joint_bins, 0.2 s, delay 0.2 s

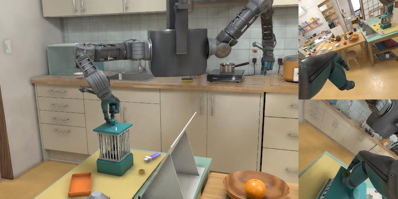R joints 96 61 -110 81 -58 102 45, 457 -401 232, 0 1 -100, -89 46 1, 10, tips 17 28 124, 15 63 125, 7 44 65, -10 41 57. L joints -17 146 -116 120 49 84 23, -17 545 332, -2 -17 -98, -99 17 0, 23, tips 15 -20 124, 15 -73 125, 7 -43 74, -10 -40 66. Torso joints 389. Base. Camera 1830 -353 644, -97 9 -23, 10 99 -3

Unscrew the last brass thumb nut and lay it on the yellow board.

132 127 126 153 85 135 64 0 128 128 128 128 128 128 128 128 128 128 128 128 128 128 128 128 128 128 128 62 128 128 128 128 128 128 128 128 128 128 128 128 128 128 128 128
